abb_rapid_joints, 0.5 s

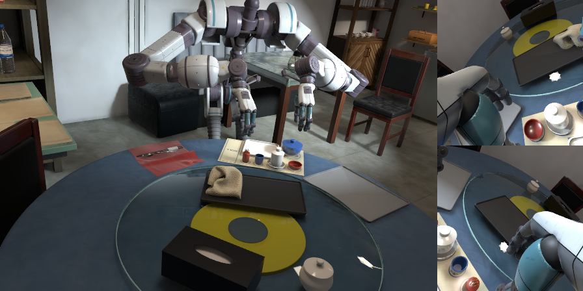R joints 74 52 -65 131 33 -86 70, 599 -143 173, -1 0 -100, 100 1 -1, 56, tips 22 20 153, 30 96 155, 6 96 154. L joints 70 45 -55 128 36 -87 54, 622 99 206, 1 -1 -100, -98 20 -1, 77, tips 21 -9 153, 30 -106 155, 6 -106 155. Torso joints 484. Base. Camera 1993 -692 794, -86 27 -43, 26 96 9
T_ROB_R: MoveAbsJ [73.6,52.2,-65.5,130.8,33.2,-86.4,69.7], vmax, fine, tool0;
T_ROB_R: g_MoveTo 56.3;
T_ROB_R: Set_thumb [21.5,19.6,153.3];
T_ROB_R: Set_index [29.5,96.1,154.6];
T_ROB_R: Set_middle [5.9,96.4,154.3];
T_ROB_L: MoveAbsJ [69.7,45.3,-55.2,127.9,36.5,-86.7,54.2], vmax, fine, tool0;
T_ROB_L: g_MoveTo 76.9;
T_ROB_L: Set_thumb [21.4,-9.0,153.4];
T_ROB_L: Set_index [29.7,-106.3,154.6];
T_ROB_L: Set_middle [5.7,-106.4,154.7];
Set_torso [484.1];
Set_base [0.0,0.0,0.0];

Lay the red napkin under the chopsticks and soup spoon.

T_ROB_R: MoveAbsJ [73.6,52.3,-65.4,130.7,33.2,-86.3,69.6], vmax, fine, tool0;
T_ROB_R: g_MoveTo 56.0;
T_ROB_R: Set_index [29.5,96.3,154.6];
T_ROB_L: MoveAbsJ [69.7,45.2,-55.2,127.8,36.5,-86.7,54.2], vmax, fine, tool0;
T_ROB_L: g_MoveTo 77.5;
T_ROB_L: Set_thumb [21.6,-8.5,153.3];
T_ROB_L: Set_index [29.7,-106.5,154.6];
T_ROB_L: Set_middle [5.7,-106.6,154.8];
Set_base [-4.5,-13.0,0.3];
